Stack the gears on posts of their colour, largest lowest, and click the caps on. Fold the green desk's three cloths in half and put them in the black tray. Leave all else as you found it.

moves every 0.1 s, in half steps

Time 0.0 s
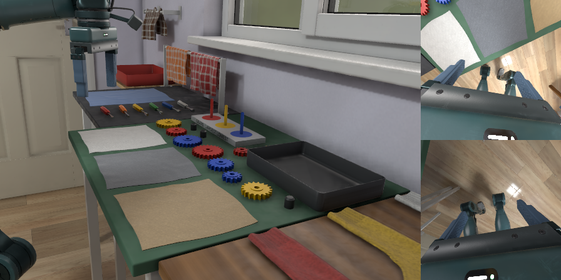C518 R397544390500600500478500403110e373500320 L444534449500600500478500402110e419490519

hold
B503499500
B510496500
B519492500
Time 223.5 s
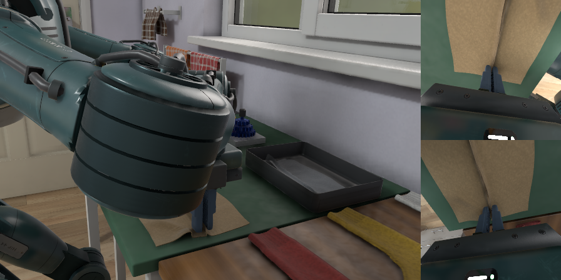C518 R502573382501600501589499546007e494512307 L485575414500600500411500455003e462523485

hold
R500502500500500500495
hold
R503502500500500500510
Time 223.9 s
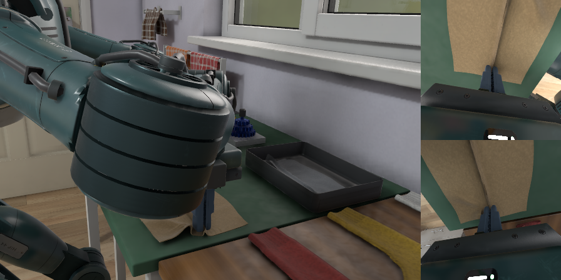C518 R502573382501600501589499546002e494512307 L485575414500600500411501455003e462523485

hold
hold
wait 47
R500500500500500500494
R500500500500500500494
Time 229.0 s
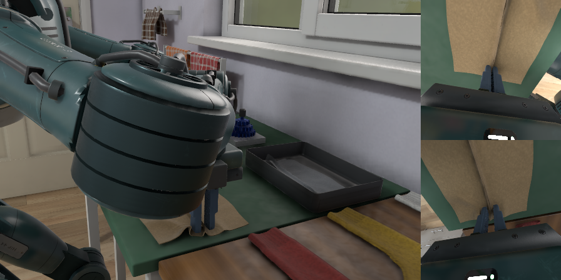C518 R502573382501600501589499546012e494512307 L485575414500600500411500455003e462523485

R500502500500500500494
R500502500
R500500500500500500495
hold
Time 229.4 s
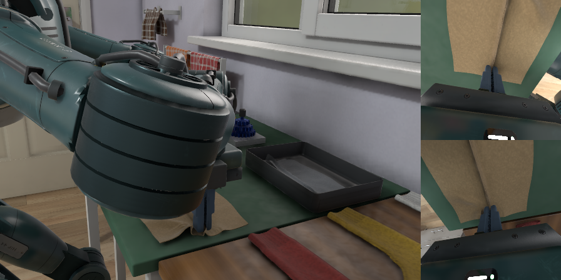C518 R502573382501600501589499546002e494512307 L485575414500600500411500455003e462523485

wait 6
L499504501
R499500499499502501500 L499500501
R499492499 L500492500
R500484500 L500484500
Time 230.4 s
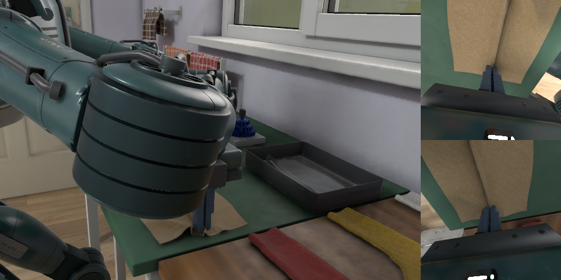C518 R502573382501600500589499545002e494512307 L485574414500600500411500454003e463523485

R500476500 L500474500
R500472500 L500470500
R500468500 L500466500
R501466501 L500466500
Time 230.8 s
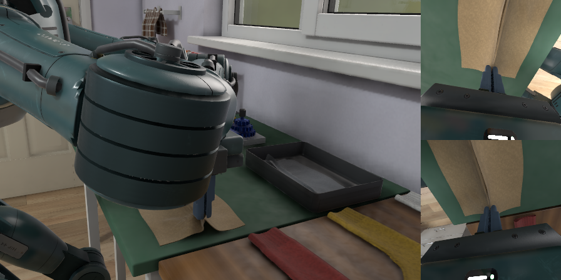C518 R502567382501600500589499545002e494510307 L485568413500600500411500455003e463520485

R501466501 L500464500
R499466501 L501464499499500501500
R499464501 L501464499
R501464501499500501500 L503464500
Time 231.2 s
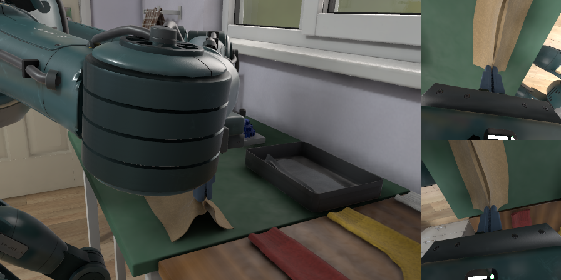C518 R502560382501600500589499545002e495508307 L485561413499600500411499455003e464516484

R506466503 L504464501e507462501
R507466504 L506464503e507452504
R509466505 L509466505e504460504
R510468507 L510468507
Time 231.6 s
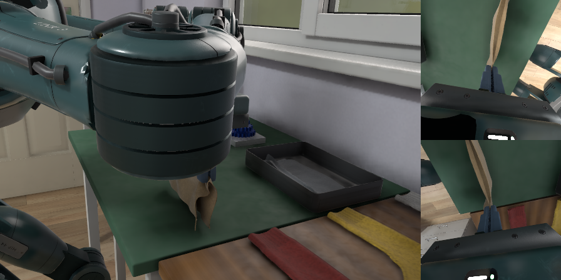C518 R503552382500600500589500545002e496506309 L487552414499600500411499455003e466508485

R513470506 L513468506
R512474505 L512474505e501474501
R509478505 L509478505e500468506
R507484504 L509482505e500468506
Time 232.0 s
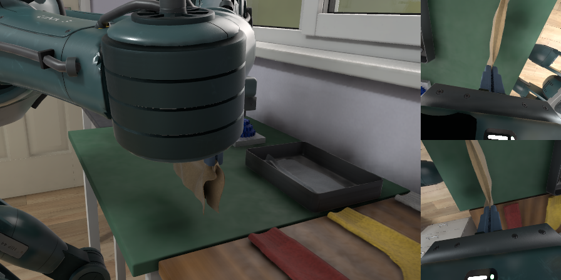C518 R505546384500600500589500545002e498504310 L489546415499600500411499455003e466503485

R506490503 L507488504
R503492503 L504492501
hold
hold
